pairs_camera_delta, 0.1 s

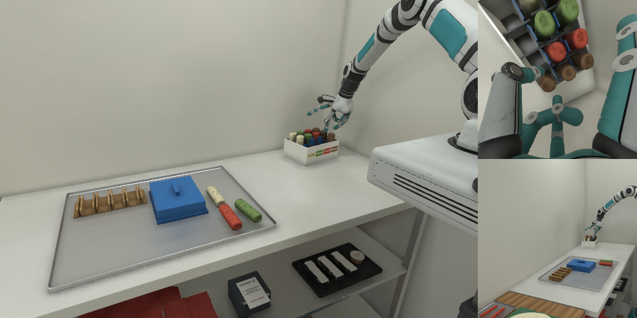R 418 -146 1289, -16 78 60, 76 -29 58, 103, tips 0 -47 147, 111 -36 130, 69 95 129, -8 12 147, 20 6 93. Base. Camera 1375, 0 -92 -39

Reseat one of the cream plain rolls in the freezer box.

position x=-31 y=-3 z=-9 rotation rx=-2.5 ry=-8.4 rz=-6.0 grip=-1 index index_x=+0 index_y=+0 index_z=+0 middle middle_x=+0 middle_y=+0 middle_z=+0 ring ring_x=+0 ring_y=+0 ring_z=+0 little little_x=+0 little_y=+0 little_z=+0 | base forward=+0 left=+0 turn_left=+0.0
